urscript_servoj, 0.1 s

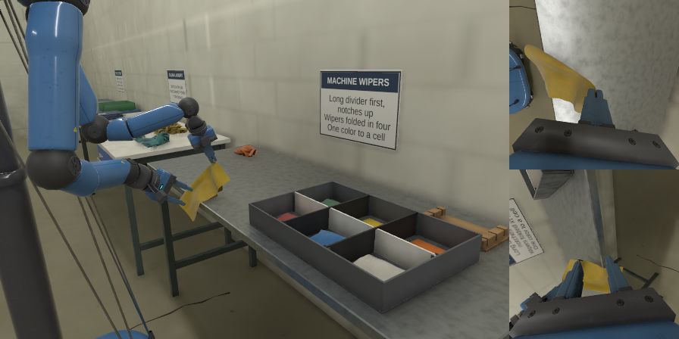R joints -53 -27 105 -53 -45 -13, 365 -49 89, 81 14 -57, -57 1 -82, 42. L joints -17 8 97 -11 -86 -84, 549 115 149, 38 8 -92, 92 -19 36, 2. Torso joints 815. Base. Camera -25 -1159 512, 49 82 -29, 85 -53 -5
servoj([-0.9166, -0.4725, 1.8284, -0.9212, -0.7797, -0.2308]) # right
rq_move(141) # right
servoj([-0.2987, 0.1402, 1.7011, -0.1877, -1.4929, -1.4619]) # left
rq_move(249) # left
set_torso([0.815])
set_base([0.000, 0.000, 0.0000])

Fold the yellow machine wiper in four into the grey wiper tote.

servoj([-0.2853, 0.1758, 1.6285, -0.1871, -1.4608, -1.4510]) # left
rq_move(255) # left
set_base([0.000, 0.000, 0.0001])
